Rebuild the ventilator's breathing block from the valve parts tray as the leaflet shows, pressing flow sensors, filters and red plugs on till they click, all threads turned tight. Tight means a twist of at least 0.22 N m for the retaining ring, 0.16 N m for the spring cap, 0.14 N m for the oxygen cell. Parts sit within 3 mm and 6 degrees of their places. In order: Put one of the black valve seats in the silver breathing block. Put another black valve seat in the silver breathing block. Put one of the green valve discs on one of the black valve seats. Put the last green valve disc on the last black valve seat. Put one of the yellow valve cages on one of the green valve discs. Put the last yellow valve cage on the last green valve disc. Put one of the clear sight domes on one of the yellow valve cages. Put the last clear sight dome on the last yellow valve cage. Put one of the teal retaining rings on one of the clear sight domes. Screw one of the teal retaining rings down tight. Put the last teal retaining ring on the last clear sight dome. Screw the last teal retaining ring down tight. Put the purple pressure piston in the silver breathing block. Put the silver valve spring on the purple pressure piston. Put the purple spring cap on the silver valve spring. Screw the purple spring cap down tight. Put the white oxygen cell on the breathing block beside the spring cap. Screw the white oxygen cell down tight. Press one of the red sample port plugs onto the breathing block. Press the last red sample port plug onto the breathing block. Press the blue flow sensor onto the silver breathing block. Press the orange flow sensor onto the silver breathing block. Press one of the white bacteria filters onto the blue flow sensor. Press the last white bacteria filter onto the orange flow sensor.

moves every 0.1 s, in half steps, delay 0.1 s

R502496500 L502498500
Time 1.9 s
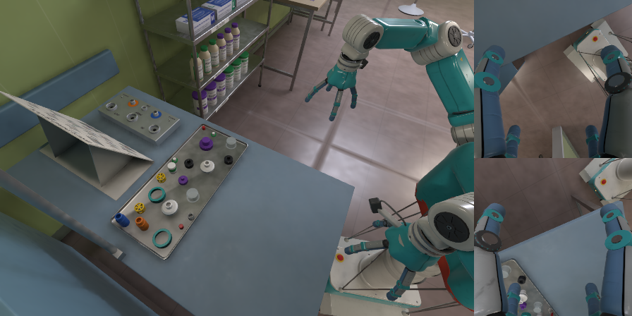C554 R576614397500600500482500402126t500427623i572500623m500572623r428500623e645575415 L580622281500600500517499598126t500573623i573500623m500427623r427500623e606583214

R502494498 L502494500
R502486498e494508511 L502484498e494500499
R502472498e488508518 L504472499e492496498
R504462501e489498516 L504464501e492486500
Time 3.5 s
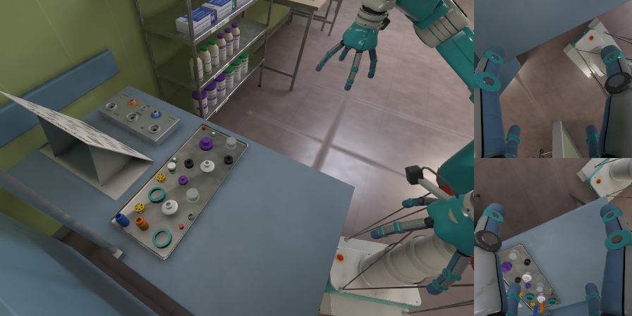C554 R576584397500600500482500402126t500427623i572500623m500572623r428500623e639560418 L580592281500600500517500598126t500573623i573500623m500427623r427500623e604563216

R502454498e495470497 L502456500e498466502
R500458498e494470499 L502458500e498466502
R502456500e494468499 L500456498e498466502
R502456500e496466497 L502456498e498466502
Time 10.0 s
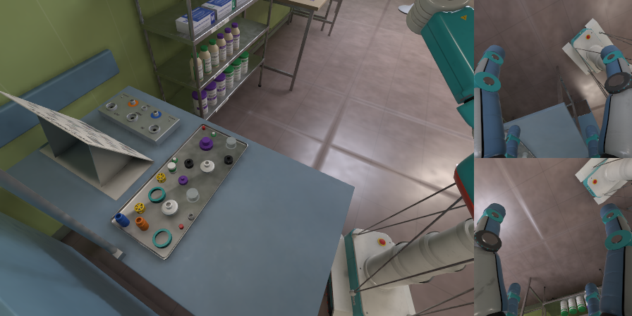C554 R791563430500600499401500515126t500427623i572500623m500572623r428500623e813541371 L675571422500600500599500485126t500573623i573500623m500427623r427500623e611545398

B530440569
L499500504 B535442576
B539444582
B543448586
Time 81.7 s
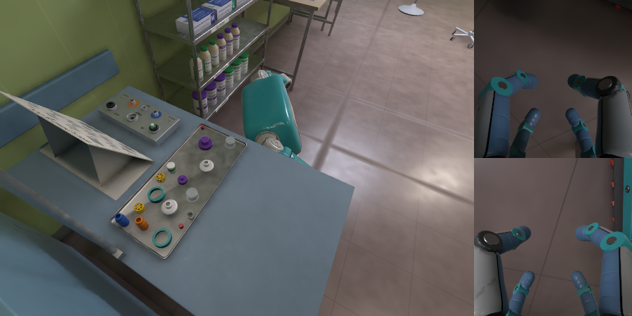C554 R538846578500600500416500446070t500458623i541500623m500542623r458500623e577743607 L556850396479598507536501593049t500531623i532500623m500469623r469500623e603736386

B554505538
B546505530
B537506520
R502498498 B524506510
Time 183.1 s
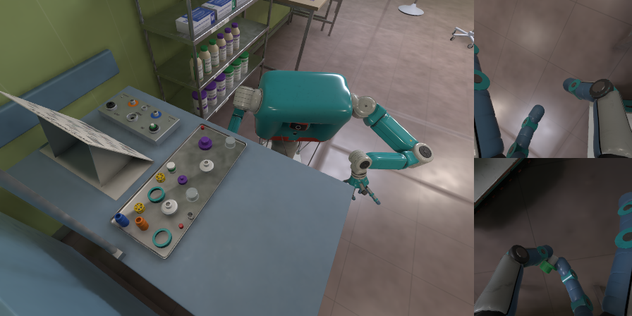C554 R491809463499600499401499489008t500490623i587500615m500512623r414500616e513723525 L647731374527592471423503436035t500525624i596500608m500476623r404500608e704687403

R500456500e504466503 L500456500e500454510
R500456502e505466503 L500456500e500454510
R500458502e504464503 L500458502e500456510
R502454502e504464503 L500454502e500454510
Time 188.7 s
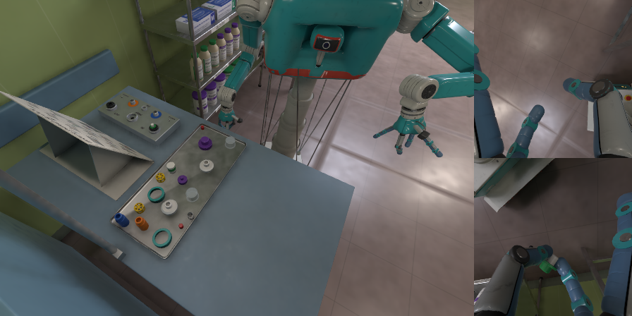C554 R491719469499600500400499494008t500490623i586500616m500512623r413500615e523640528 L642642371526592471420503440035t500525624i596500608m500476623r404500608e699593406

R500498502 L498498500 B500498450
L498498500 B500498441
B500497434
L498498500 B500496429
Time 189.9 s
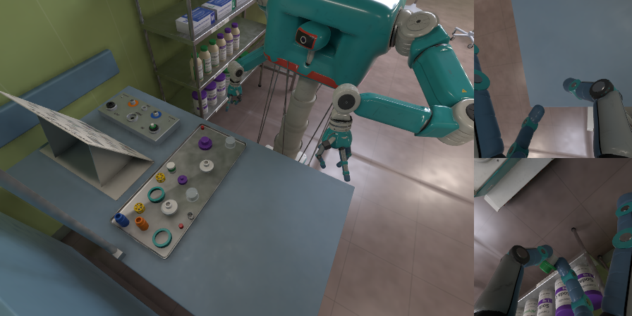C554 R504719523499600500415499553008t500490623i586500616m500512623r413500615e564640552 L570642355504592461400503497035t500525624i596500608m500476623r404500608e636594350

B499483433
B500481437
R502496500 B501479445
R496498499 B502479455
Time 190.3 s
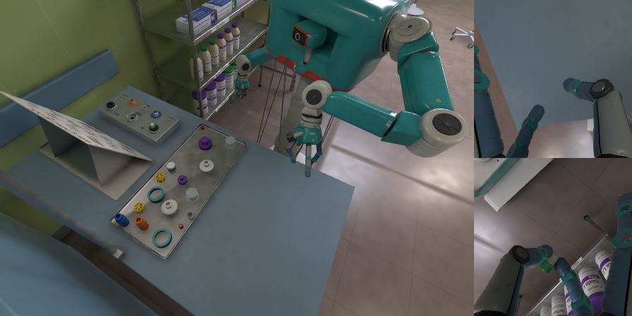C554 R513719535499600500426499567008t500490623i586500616m500512623r413500615e579640554 L550642358497592461401503515035t500525624i596500608m500476623r404500608e614594343

B503478461
B504477472
R498498498 L500498500 B504476485
hold
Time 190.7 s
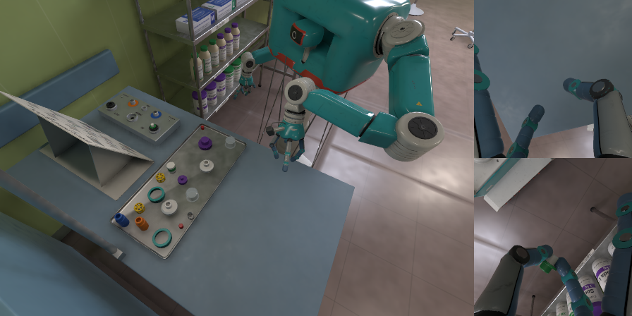C554 R519719541500600500432499573008t500490623i586500616m500512623r413500615e585640553 L539642362494592462403503524035t500525624i596500608m500476623r404500608e602593340

L504496499
hold
hold
hold
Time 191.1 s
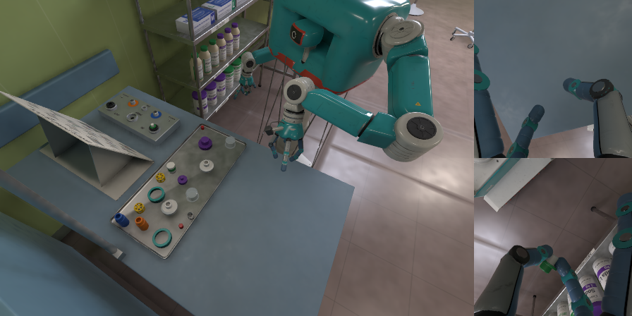C554 R519719541500600500432499573008t500490623i586500616m500512623r413500615e585640553 L539642361494592462403503524035t500525624i596500608m500476623r404500608e602593340

hold
L502498502
hold
hold
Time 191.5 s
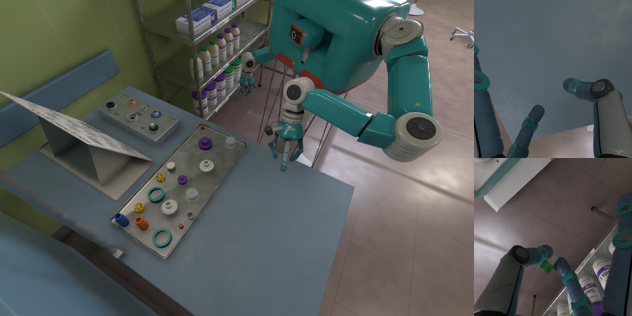C554 R519719541500600500432499573008t500490623i586500616m500512623r413500615e585640553 L539642362494592462403503524035t500525624i596500608m500476623r404500608e602593340

B500500500
R497496495498498502500
R493492493493494505500
R481486482486492509500
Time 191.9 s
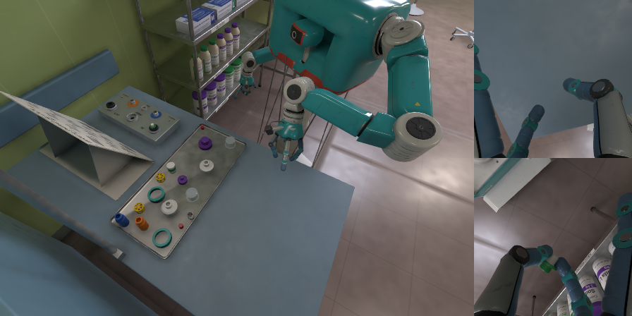C554 R519718540498600498431500572008t500490623i586500616m500512623r413500615e586640554 L540642362493592462403503524035t500525624i596500608m500476623r404500608e602593340

R469480471482490510500t500505498m500496499
R461474461477488514500
R456470456474488517500 L504496501
R454468456472488517500
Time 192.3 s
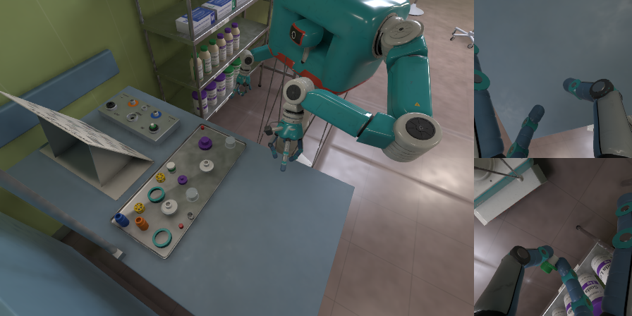C554 R510714532489598481425504566008t500491623i586500616m500513624r413500615e583640557 L539642362494592462403503524035t500525624i596500608m500476623r404500608e602593340

R450468453470488516500t500503498m500494497
R449468451470488516500
R451468451470488516500
R452468453470488516500 L500498502
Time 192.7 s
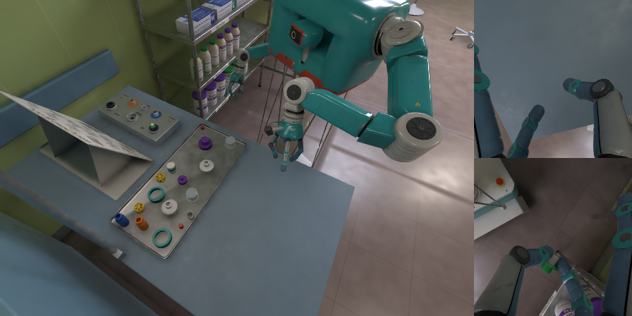C554 R498707520481589459418509557008t500491623i586500616m500513624r413500615e577642560 L539642361494592462403503524035t500525624i596500608m500476623r404500608e602593340

R452468453470490516500
R450470453470490516500
R451470451471490514500
R451468451472490515500
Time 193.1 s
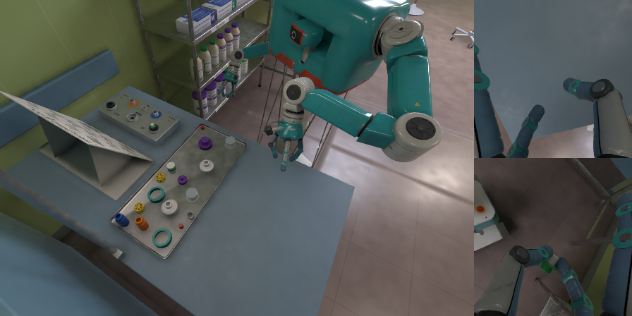C554 R487701509475575439413511548008t500491623i586500616m500512624r413500615e569645561 L539642362494592462403503524035t500525624i596500608m500476623r404500608e602593340

R453468451472490515500
R453468450472490515500
R453468450472492515500 L500498500
R454468448472492515500
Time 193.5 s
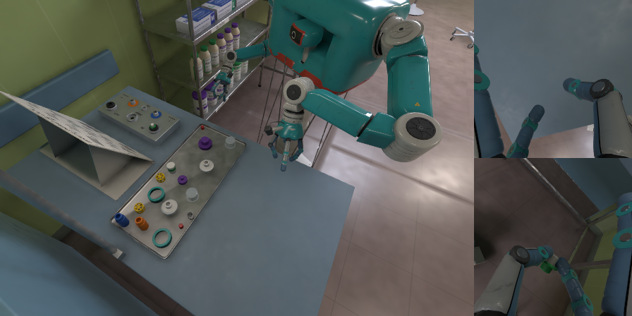C554 R477694498473557423409510540008t500491623i586500616m500512624r413500615e559649559 L539642362494592462403503524035t500525624i596500608m500476623r404500608e602593340

R456468448472492515500e459518469
R458466446472492515500
R460464445473494513500
R462464445473494513500
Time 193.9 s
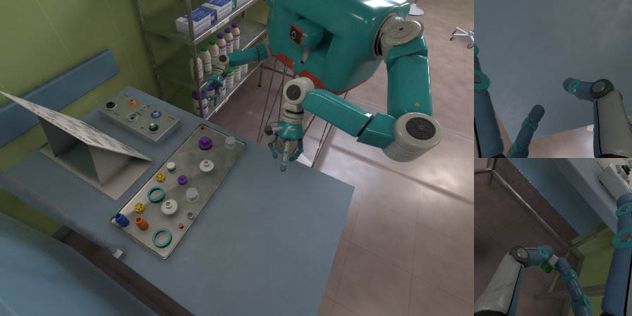C554 R467687486472537412406508533008t500491623i586500616m500512624r413500615e550652553 L539642362494592462403503524035t500525624i596500608m500476623r404500608e602593340

R462464445473494513500
R465464444475494513500
R467462442475496513500
R469462443475496513500
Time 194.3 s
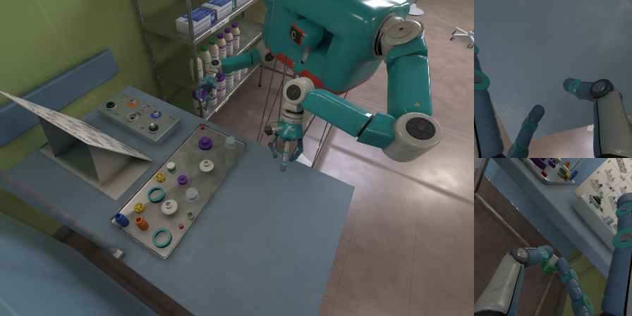C554 R459679473474516405404505528008t500491623i586500616m500512624r413500615e541654543 L539642362494592462403503524035t500525624i596500608m500476623r404500608e602593340

R473464443477496514500
R478468450479498512500
R484472460484498509500
R489480473491500504500
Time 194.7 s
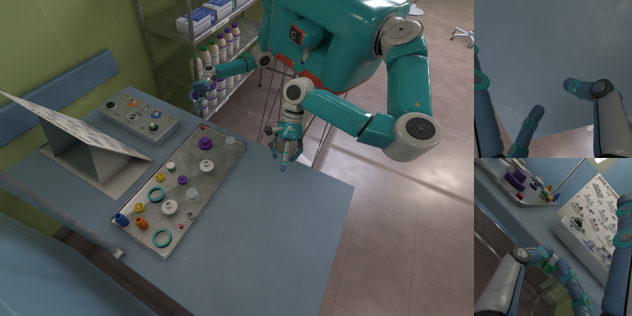C554 R454672462475499403403500525008t500491623i586500616m500512624r413500615e535655534 L539642361494592462403503524035t500525624i596500608m500476623r404500608e602593340

R495488485496502501500
R497492493498502502500
hold
hold
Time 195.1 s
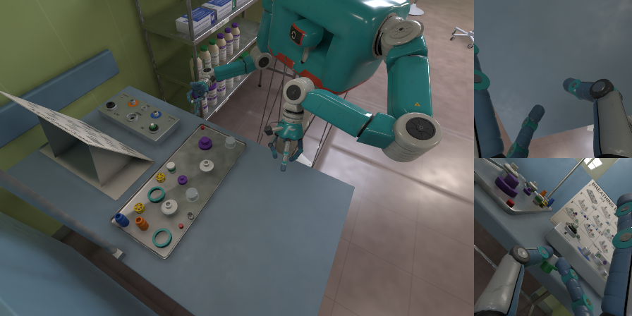C554 R453670460474497403403500526008t500491623i586500616m500512624r413500615e534655532 L539642361494592462403503524035t500525624i596500608m500476623r404500608e602593340

hold
hold
hold
R504498501
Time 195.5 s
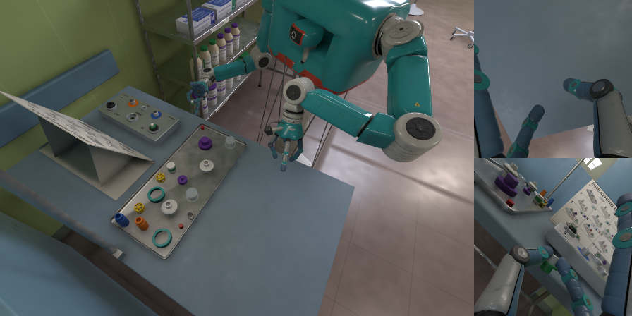C554 R453670460474497403403500526008t500491623i586500616m500512624r413500615e534655532 L539642361494592462403503524035t500525624i596500608m500476623r404500608e602593340

hold
hold
hold
R500498492
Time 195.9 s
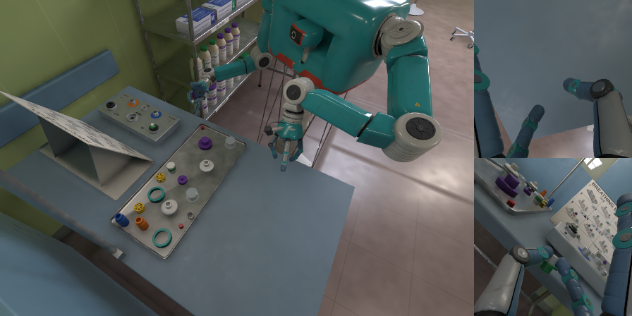C554 R453670460474497403403500526008t500491623i586500616m500512624r413500615e534655532 L539642362494592462403503524035t500525624i596500608m500476623r404500608e602593340

R500500480
R501504464
R502506451
R501506447
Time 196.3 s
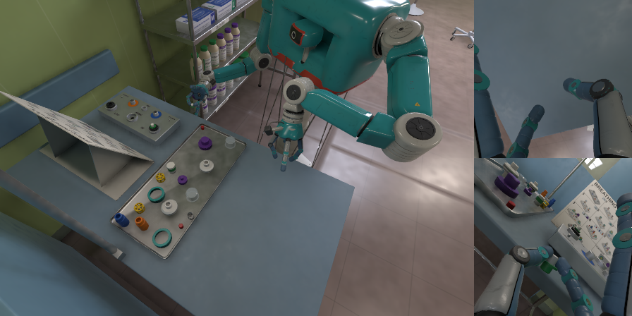C554 R453671452474496403403500526008t500491623i586500616m500512624r413500615e533655527 L539642362494592462403503524035t500525624i596500608m500476623r404500608e602593340

R500506449
R499506453
R498504461
R498502471
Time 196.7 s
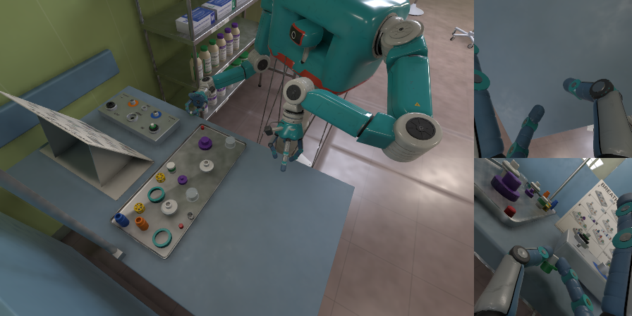C554 R453673442474497403403500526008t500491623i586500616m500512624r413500615e530654521 L539642361494592462403503524035t500525624i596500608m500476623r404500608e602593340

R496498481
R495498493
hold
hold
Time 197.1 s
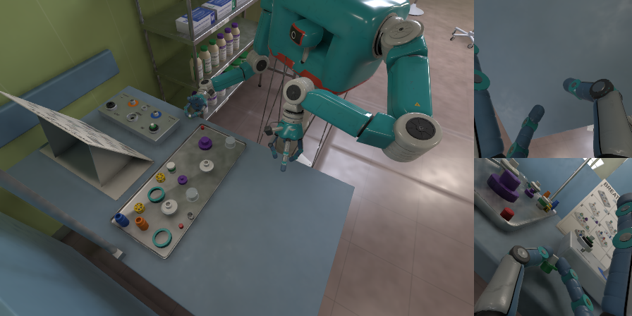C554 R452674439474497403403500526008t500491623i586500616m500512624r413500615e529653519 L539642361494592462403503524035t500525624i596500608m500476623r404500608e602593340

Rt500503499m500493497
hold
R500498498
R501500496
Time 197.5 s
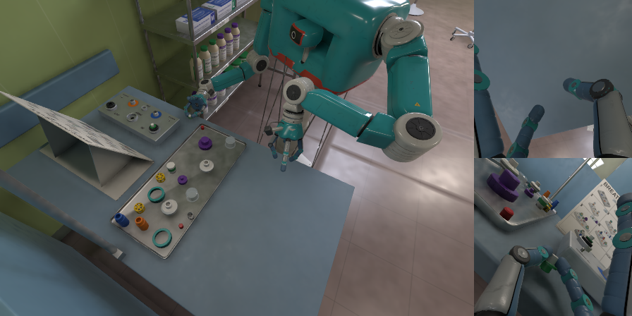C554 R452674439474497403403500526008t500490623i586500616m500512624r413500615e529653519 L539642361494592462403503524035t500525624i596500608m500476623r404500608e602593340

R501500496
R500502498
Rm500495498
R500500500
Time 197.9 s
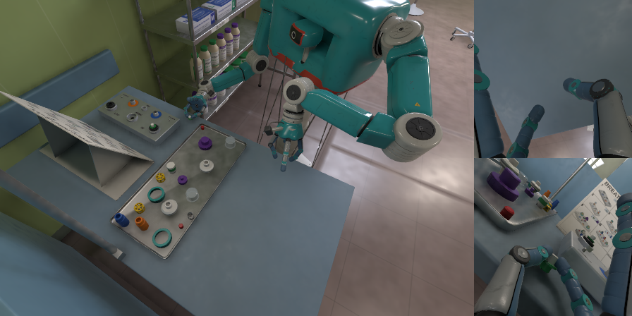C554 R452674439474497403403500526008t500490623i586500616m500512624r413500615e528653518 L539642361494592462403503524035t500525624i596500608m500476623r404500608e602593340

R500500500i501500499
Rt500503498
R502500500
R502500500
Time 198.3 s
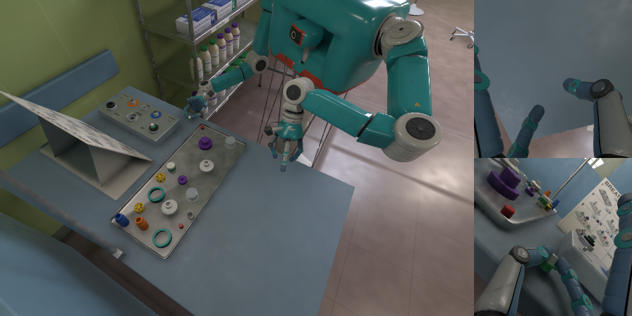C554 R452675439474497403403500526008t500490623i587500616m500512624r413500615e528653518 L539642361494592462403503524035t500525624i596500608m500476623r404500608e602593340

R502500500m500496498r499500500
R500500500i501500500
hold
R502498502r499500499
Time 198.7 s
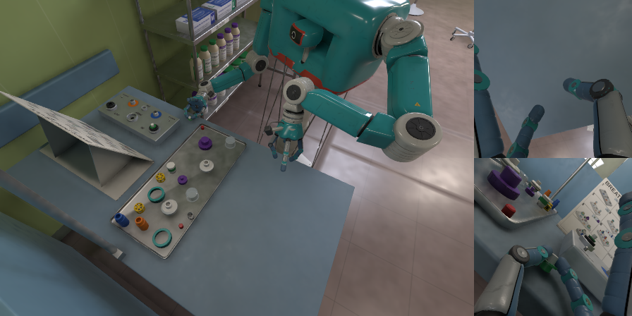C554 R452675438474496403403500526008t500490623i588500615m500512624r412500615e528653518 L539642361494592462403503524035t500525624i596500608m500476623r404500608e602593340

Rr498500498
Ri501500499
Rr501500500
hold
Ri499500500
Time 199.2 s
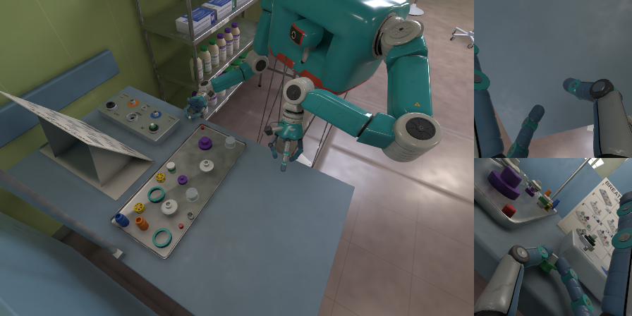C554 R452675439474497403403500526008t500490623i589500614m500512624r412500615e528653518 L539642361494592462403503524035t500525624i596500608m500476623r404500608e602593340

hold
R502498502
R501498506
R503498507
R503498507
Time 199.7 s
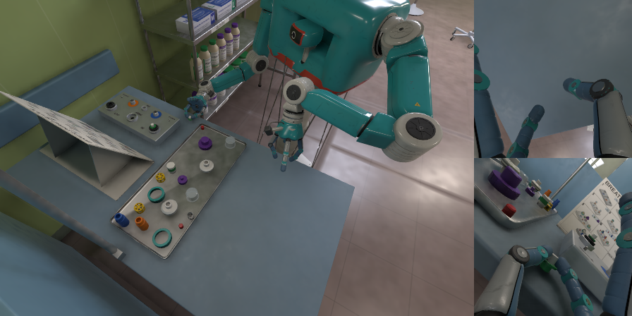C554 R452675439474497403403500526008t500490623i587500615m500512624r413500615e528653519 L539642361494592462403503524035t500525624i596500608m500476623r404500608e602593340

R503500507
R503500507
R503500507
hold
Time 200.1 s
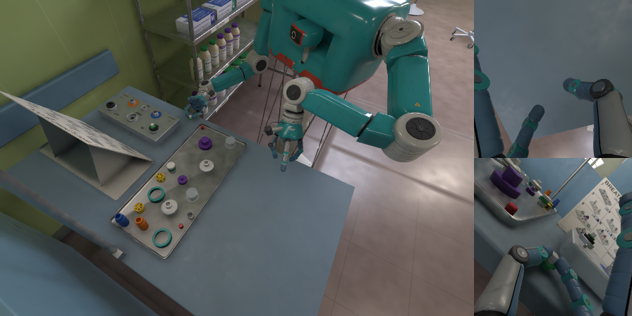C554 R452676441474497403403500526008t500490623i587500615m500512624r413500615e529653519 L539642361494592462403503524035t500525624i596500608m500476623r404500608e602593340

hold
Ri501500500
Rt500501499m500498499
Rt500499500i499500500m500501500
Rt500498500i499500500m500502500
Rt500497500m500503500
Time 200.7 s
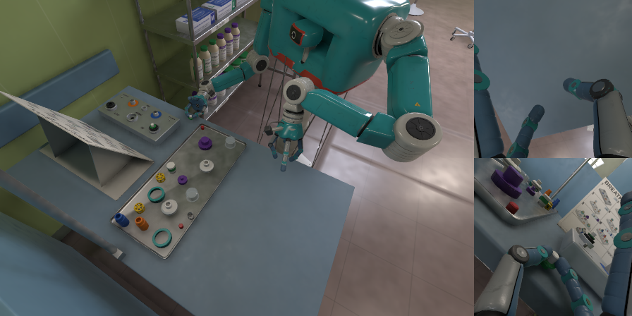C554 R452676441474497403403500526010t500489623i587500615m500513624r413500615e529653519 L539642361494592462403503524035t500525624i596500608m500476623r404500608e602593340

Rt500496500m500504500
Rt500490500i503500498m500509500r497500498
Rt500490500i505500497m500509499r494500496
Ri505500497r494500496
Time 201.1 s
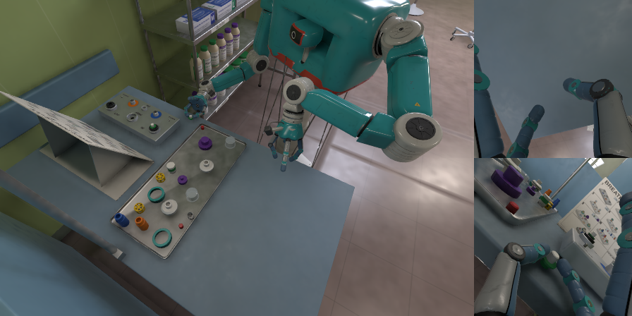C554 R452676441474497403403500526022t500482623i589500614m500518624r411500614e529653519 L539642361494592462403503524035t500525624i596500608m500476623r404500608e602593340

Ri505500496m500503500r494500496
Ri504500497
R502496502504500499500r498500498
R502494502511500496500i502500498
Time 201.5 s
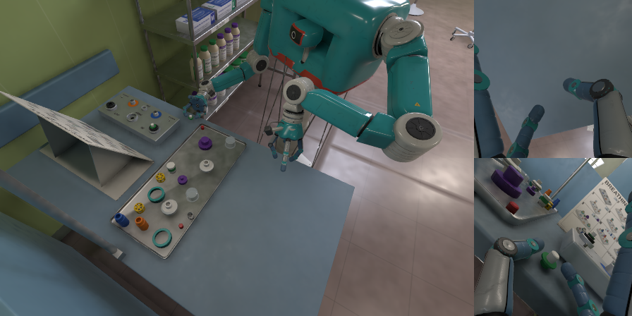C554 R452676441474497403403500526032t500477623i595500610m500523623r405500609e529653520 L539642361494592462403503524035t500525624i596500608m500476623r404500608e602593340

R502492500522500494500r498500498
R502490500530500492500r497500497
R502488500533500490500i503500497
R502488498533500490500i503500497
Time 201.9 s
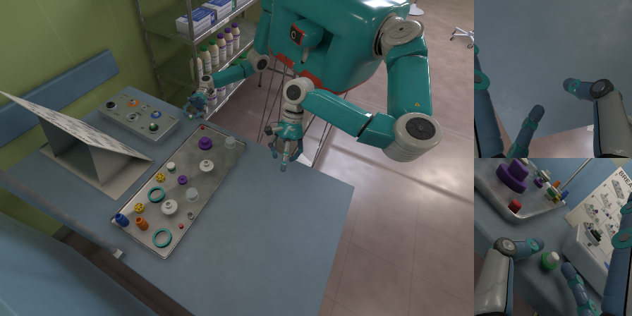C554 R453675441475516405403500526032t500477623i593500611m500523623r406500610e528654526 L539642361494592462403503524035t500525624i596500608m500476623r404500608e602593340

R500488498533500490500
R500488498533500490500i503500497
R500490498533500490500
R500490498535500491500
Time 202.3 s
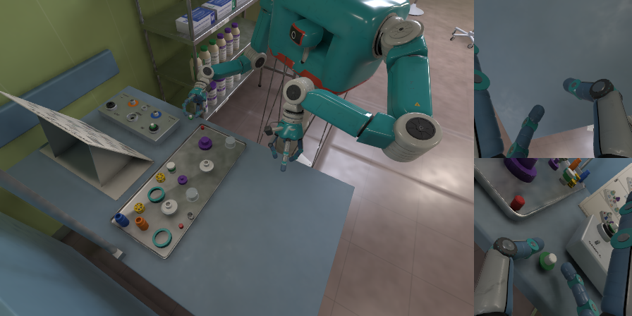C554 R453674441477540412403500526032t500477623i593500611m500523623r406500610e524653528 L539642361494592462403503524035t500525624i596500608m500476623r404500608e602593340

R500490498535500491500
R500490498535500491500
R500490498535500491500
R501490496533500490500
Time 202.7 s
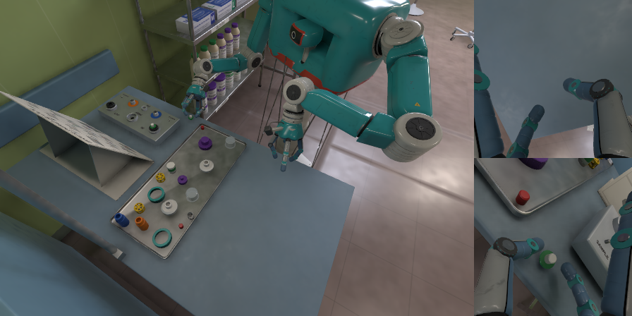C554 R452673441480563425403500526032t500477623i593500611m500523623r406500610e517651524 L539642361494592462403503524035t500525624i596500608m500476623r404500608e602593340

R501490496533500490500
R501492496535500491500
R501492496535500491500
R501492496535498491500
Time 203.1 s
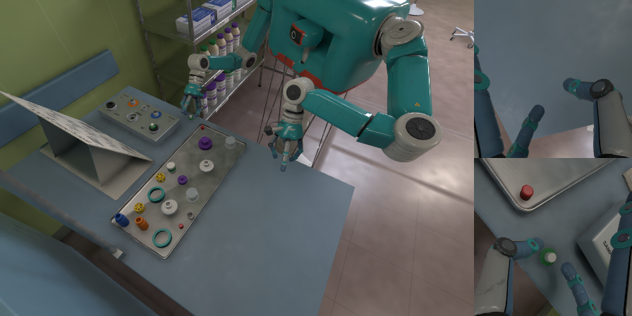C554 R452672440485581444404500526032t500477623i593500611m500523623r406500610e509647518 L539642361494592462403503524035t500525624i596500608m500476623r404500608e602593340

R500492498535498491500
R500492498533500490500
R501494496533500490500
R501496494535500491500
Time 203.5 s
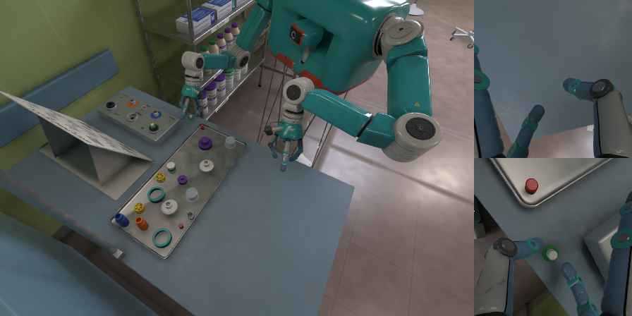C554 R452671440491594466403500526032t500477623i593500611m500523623r406500610e501641510 L539642361494592462403503524035t500525624i596500608m500476623r404500608e602593340

R501496496535500491500
R499496496535500491500
R501496496530500492500
R500496498524500495500
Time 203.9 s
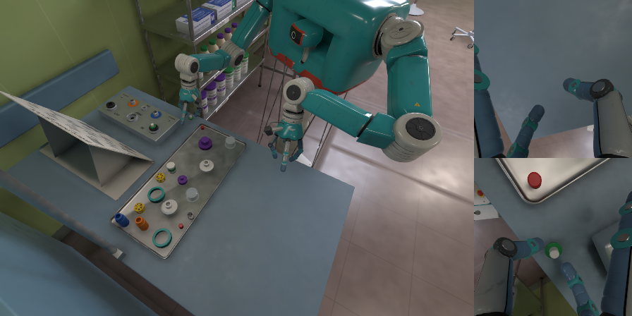C554 R452671440498600491403500526032t500477623i593500611m500523623r406500610e494633500 L539642361494592462403503524035t500525624i596500608m500476623r404500608e602593340

R502496500515500497500
R502496500
hold
hold
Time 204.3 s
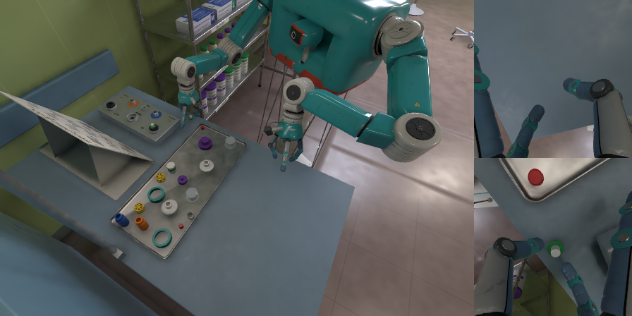C554 R452671440500600500404500526032t500477623i593500611m500523623r406500610e493630498 L539642361494592462403503524035t500525624i596500608m500476623r404500608e602593340

R500502500m500499499r498500498
R498508500t500504499i502500498m500493498r499500499
R496510499t500503500i503500497m500497500r498500498
R498508500t500502499m500497499r498500498
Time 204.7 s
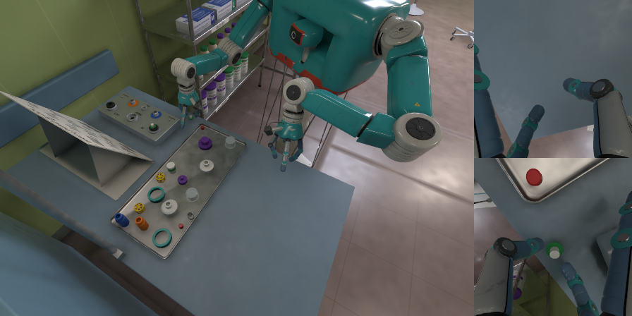C554 R452672440500600500403500526027t500479622i593500612m500520622r407500611e493630497 L539642361494592462403503524035t500525624i596500608m500476623r404500608e602593340

R500506500t500503499i501500499m500495498r500500499
Rt500501500i504500497m500499500r497500497
R500500502t500503500i502500498m500496499r498500499
Ri500500499m500497499r499500500
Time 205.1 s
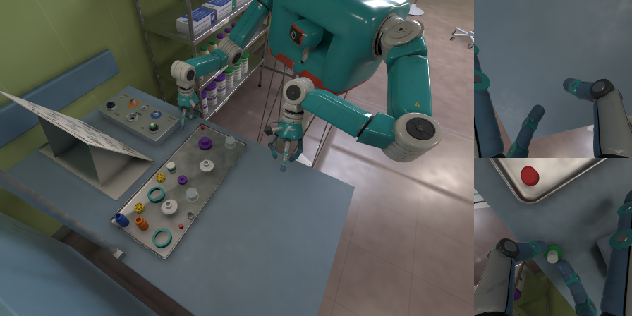C554 R451674440500600500403500526022t500481622i592500612m500517622r408500612e493630497 L539642361494592462403503524035t500525624i596500608m500476623r404500608e602593340

Rt500499501i503500497m500503501r497500497
R502496500i506500495r497500497
hold
Rr498500498
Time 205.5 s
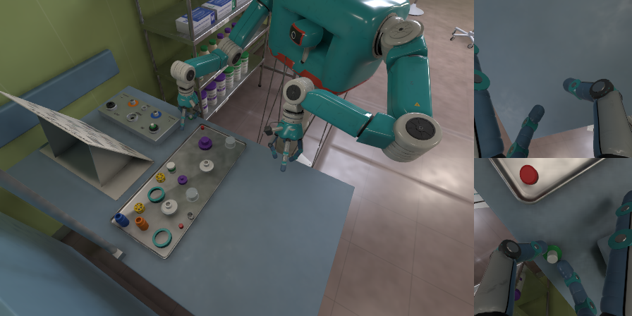C554 R451674440500600500403500526023t500481623i593500612m500518622r407500612e493630497 L539642361494592462403503524035t500525624i596500608m500476623r404500608e602593340

Rt500505500i502500498m500497501r496500497
hold
Rt500505500m500496500
Rt500505500m500495500
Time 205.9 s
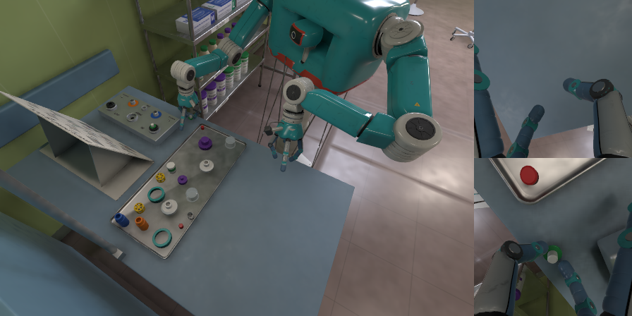C554 R451674440500600500403500526018t500485623i596500609m500517623r406500611e493630497 L539642361494592462403503524035t500525624i596500608m500476623r404500608e602593340

Rt500505500m500495500
Rt500505500m500495500
Rt500505500m500494500
Rt500501499m500496498
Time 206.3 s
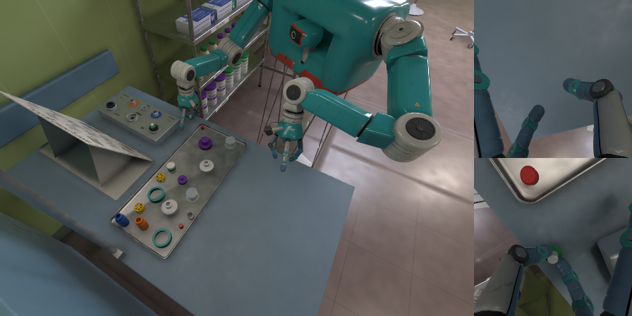C554 R451674440500600500403500526010t500490623i596500608m500513624r405500610e493630497 L539642361494592462403503524035t500525624i596500608m500476623r404500608e602593340

Rt500504497i497500503m500491495r501500500
Ri495500504r503500502
Rt500507497i495500504m500491496r504500503
Ri495500504m500492497r503500502
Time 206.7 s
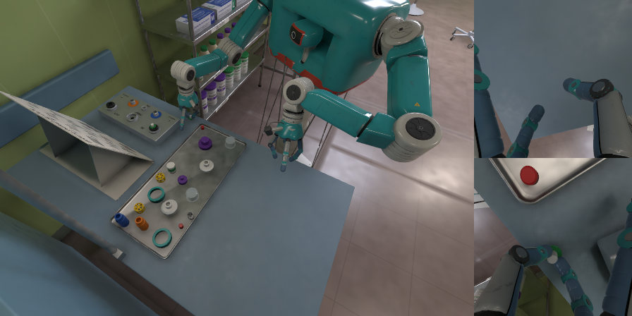C554 R451674440500600500403500526008t500490623i593500611m500511623r409500613e493630497 L539642361494592462403503524035t500525624i596500608m500476623r404500608e602593340

Ri495500504r501500501
Ri495500504m500492496
Ri495500504
hold
